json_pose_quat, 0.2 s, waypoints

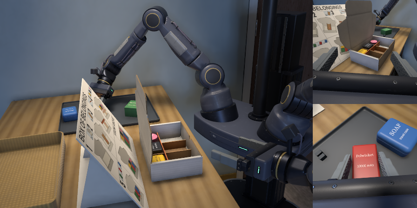R 475 -526 40, 73 23 -65, 30 -96 0, 55. L 509 220 173, 3 -100 -7, -99 -2 -13, 110. Base. Camera 1075 589 586, -61 -69 -40, -74 67 -4
{"right": {"position": [0.475, -0.526, 0.040], "rotation": [0.063, -0.897, -0.136, -0.416], "gripper": 0.055}, "left": {"position": [0.509, 0.220, 0.173], "rotation": [0.443, 0.491, -0.542, 0.518], "gripper": 0.110}, "base": [0.000, 0.000, 0.000]}

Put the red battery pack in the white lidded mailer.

{"right": {"position": [0.474, -0.519, 0.052], "rotation": [0.057, -0.899, -0.122, -0.417], "gripper": 0.046}}
